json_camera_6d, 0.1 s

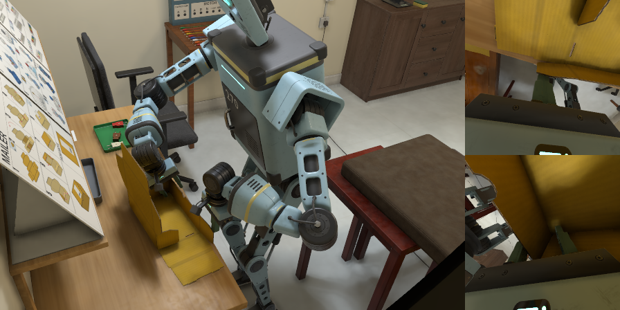R -212 119 1532, 29 58 76, -86 51 -6, 51. L -53 225 1354, -7 78 63, -51 -57 64, 0. Base. Camera 1883, 5 -79 -61
{"right": {"position": [-0.212, 0.119, 1.532], "rotation": [0.417, 0.635, -0.650, -0.860, 0.507, -0.056], "gripper": 0.051}, "left": {"position": [-0.053, 0.225, 1.354], "rotation": [-0.855, 0.273, -0.441, -0.513, -0.567, 0.644], "gripper": 0.000}, "base": [0.000, 0.000, 0.000]}

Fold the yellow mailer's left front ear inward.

{"right": {"position": [-0.211, 0.127, 1.543], "rotation": [0.428, 0.632, -0.646, -0.827, 0.563, 0.003], "gripper": 0.051}, "left": {"position": [-0.060, 0.239, 1.353], "rotation": [-0.855, 0.275, -0.440, -0.514, -0.567, 0.643], "gripper": 0.000}, "base": [0.000, 0.000, 0.000]}
